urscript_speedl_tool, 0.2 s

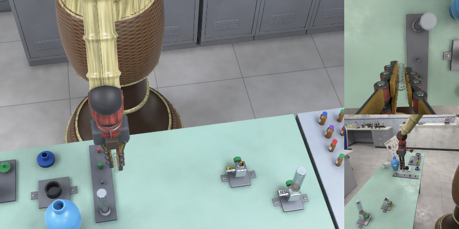R -150 1295 789, 0 100 -1, -99 0 -17, 11. Camera 2202, 0 81 59, 100 0 0

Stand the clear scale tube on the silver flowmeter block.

speedl(in_tool([0.023, -0.232, -0.076, 0.00, 0.00, 0.00]), a=5)
rq_move(239)
